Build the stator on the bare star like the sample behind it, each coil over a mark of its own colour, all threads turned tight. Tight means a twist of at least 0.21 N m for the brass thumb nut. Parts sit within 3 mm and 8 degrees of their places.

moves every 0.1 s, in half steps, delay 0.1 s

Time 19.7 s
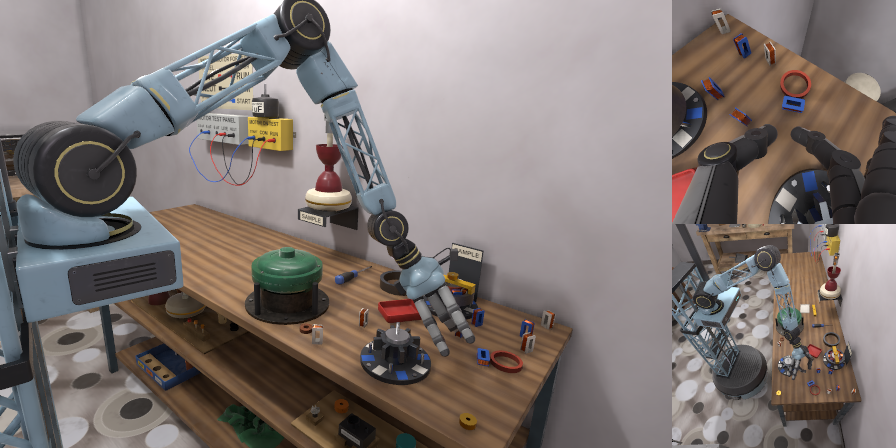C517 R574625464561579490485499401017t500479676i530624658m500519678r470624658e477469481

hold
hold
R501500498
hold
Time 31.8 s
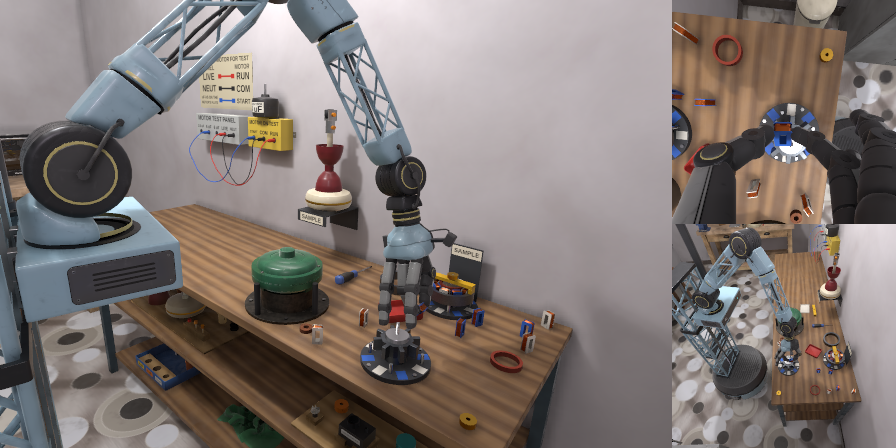C517 R549606451522596484438501421020t500475676i530595676m500519678r470600675e473443456

R467498516488488485500
R468498519488488485500t500511497m500481493
R468502519488488485500t500507498i500499501m500488496r500499500
R466506518488488485500t500508498m500485495
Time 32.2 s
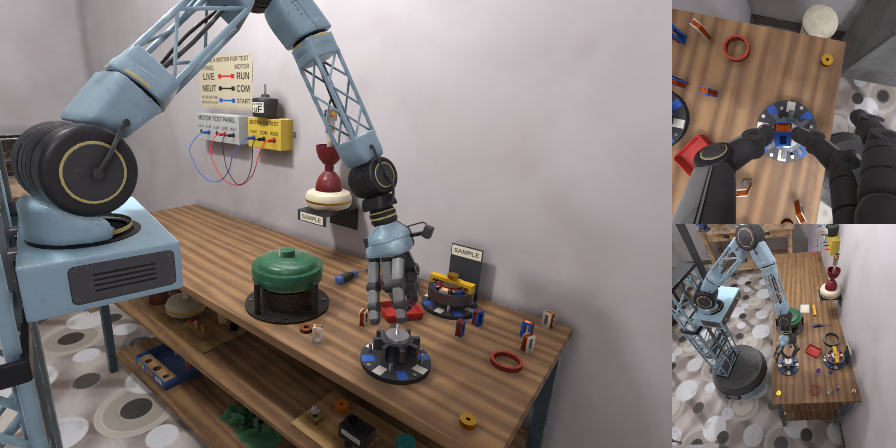C517 R542606454533592479446501416021t500475676i530595676m500519678r470600675e460444472

R464508517489488483500t500506498m500490496r500499500
R466508518491488484500t500507498m500488496r500498501
R466508520491488484500t500506498m500489496r500497501
R466512518489488482500i500500499m500490496
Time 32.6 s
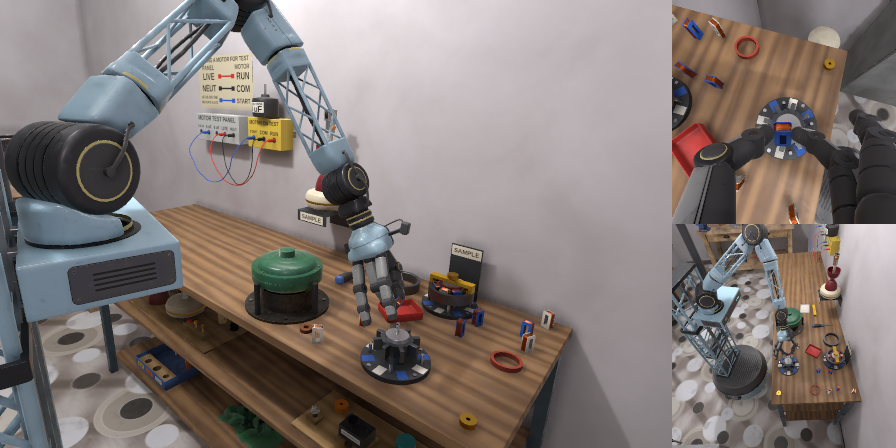C517 R536608458544587477453501412021t500475676i530594677m500519678r470598675e446450489

R464520519490488480500i500501499r500498501
R461524521491488478500e394594599
R463526521491488478500t500508497m500487495e391600589
R463528521489486477500t500510497m500484494e390608581
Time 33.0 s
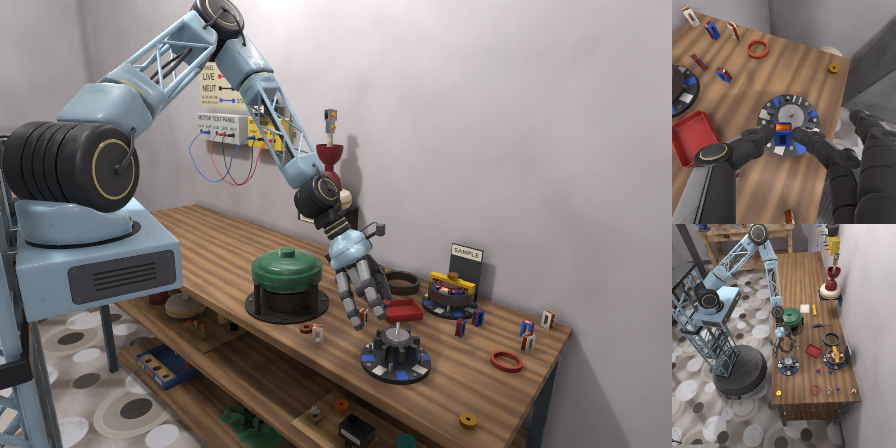C517 R528612462558578476461501408021t500475676i530594676m500519678r470595676e427464508

R462538519489484475500t500511496m500483493e392622573
R462548519492482474500t500509497m500484494r500499500e395632565
R461554516492480474500m500485494e397642553
R464562513493472472500t500508498m500487496e420642542
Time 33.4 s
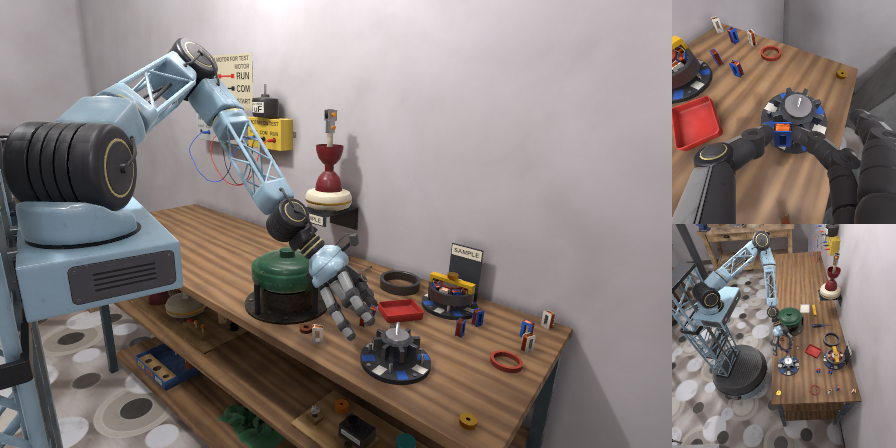C517 R521620467572566479472501404021t500475676i530594676m500519678r470594677e406487522

R464570507493464470500t500506498m500489496e451646532
R470568502496466473500t500508498m500487496e478630522
R476554502498474480500t500509497m500485494e475612512
R484538503498484487500t500507498m500487496e479580505
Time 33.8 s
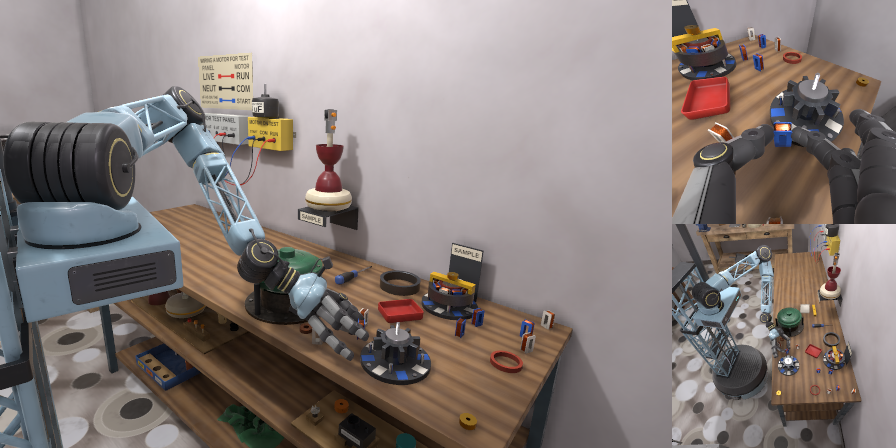C517 R514632469586550494493500400021t500475676i530594676m500519678r470594677e394515529

R493524502t500506498m500489496e489544502
R498514499e502516501
Rm500490496e502504501
hold
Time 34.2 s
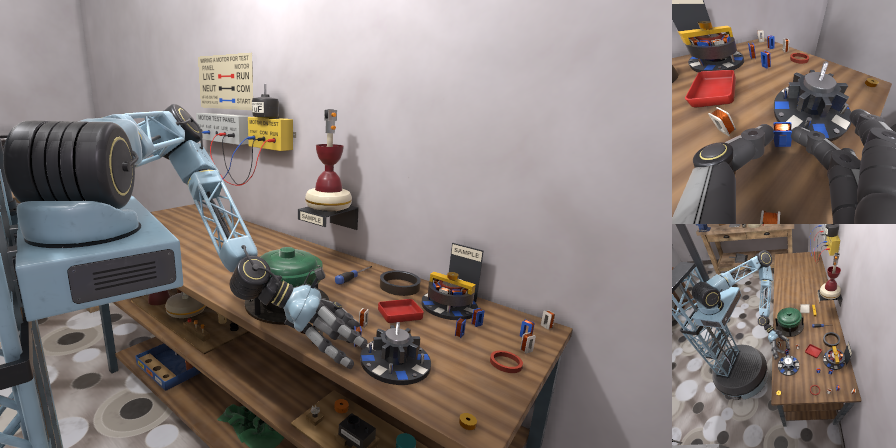C517 R513637469589546498498500400021t500475676i530594676m500519678r470594677e391526530

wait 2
R500500500
hold
Rt500503499m500495498
R500498500t500499500m500501500
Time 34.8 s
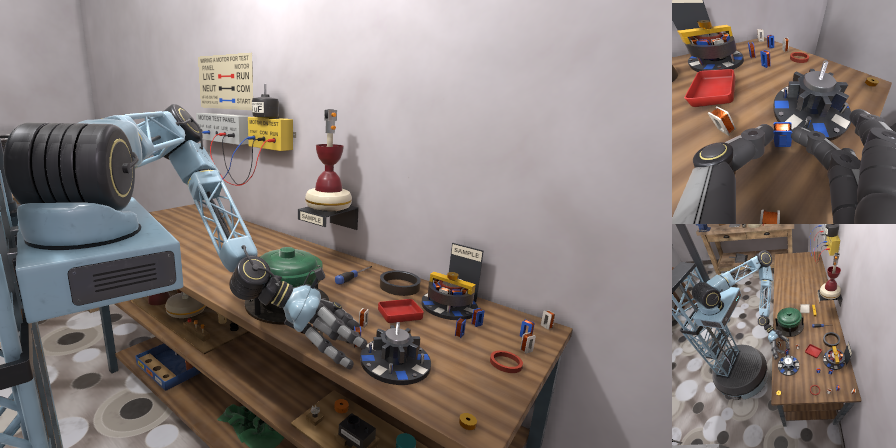C517 R513637469589546498498500400021t500475676i530594676m500519678r470594677e391526530

hold
Rt500499500
Rt500499500m500501500
Rt500498500m500502500
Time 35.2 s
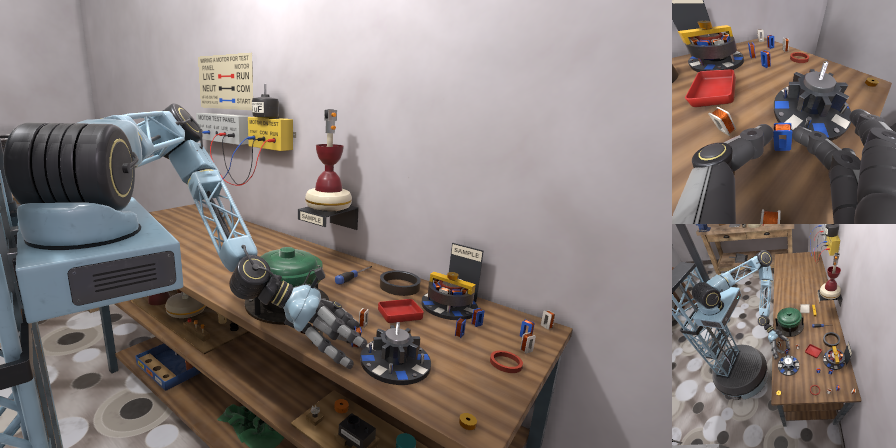C517 R513637469589546498498500400024t500473676i530594676m500521678r470594677e391526530

R501482498501500503500t500494500i500506497m500507500r500506497
R501460498501500504500t500494500i500518491m500508500r500516491e511446498
R502454501501500511500t500496500i500520489m500506500r500520489e521422495
R500464500501500522500t500499500i500518488r500519488e544400490
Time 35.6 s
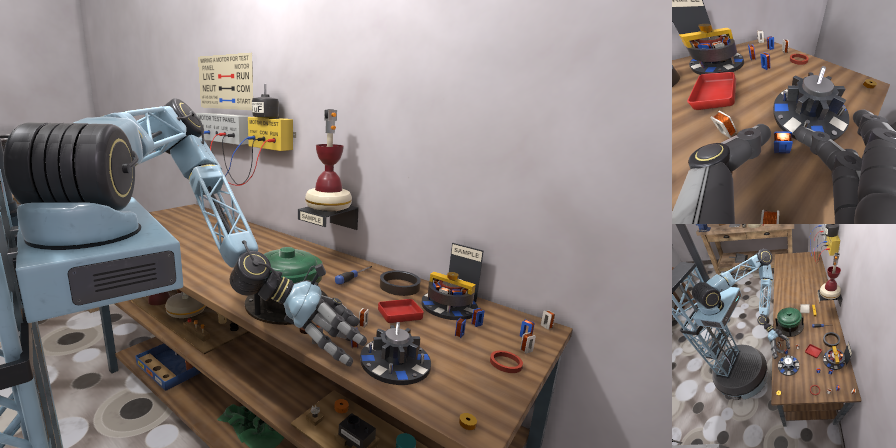C517 R513633469588548498498500400035t500469676i530602673m500527678r470600673e393521530

R502470501501500528500t500501500i500512491r500514490
R503472499500500532500t500501500i500509492r500509492
R503480499501500534500r500506495
R504492499502500539500i500503497
